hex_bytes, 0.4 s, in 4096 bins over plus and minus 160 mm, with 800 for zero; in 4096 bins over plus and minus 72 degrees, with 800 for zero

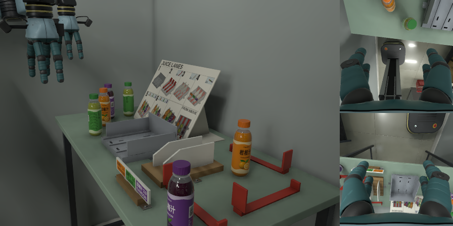R -312 110 741, 0 100 0, -59 0 80, 106, tips 19 -62 133, 19 60 133, -19 60 133, -19 -60 133. L -364 90 1092, 0 100 0, 59 0 -80, 112, tips 19 66 131, 19 -66 131, -19 -66 131, -19 66 131. Base. Camera 397, 0 27 96, 100 -1 0

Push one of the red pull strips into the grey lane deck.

3158858357FF7F67D113F8007AB7C78008AB7B98008AB7B98007557B9805805807800800800000800800800800800800800800800800800800800800800
